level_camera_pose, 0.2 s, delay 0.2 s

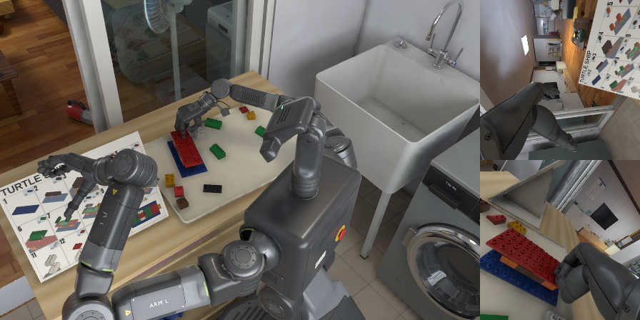R -157 1133 1226, -22 97 -8, -90 -24 -37, 0, tips 21 45 81, 17 50 125, 6 44 75, -10 40 66, -22 39 60. L -370 788 653, -71 62 -33, 52 15 -84, 96, tips 15 12 123, 21 -106 124, 4 -106 125, -13 -107 122, -28 -104 102. Base. Camera 1201, 3 72 70, 100 -4 0
R461783556478597492410476463000t500500500i500500500m500500500r500500500l500500500 L408697413429562467552515416096t500500500i500500500m500500500r500500500l500500500 B500500500

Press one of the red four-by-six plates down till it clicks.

R462791556481598493409479463000i500497499l500500501 L407697413429562467552515416096
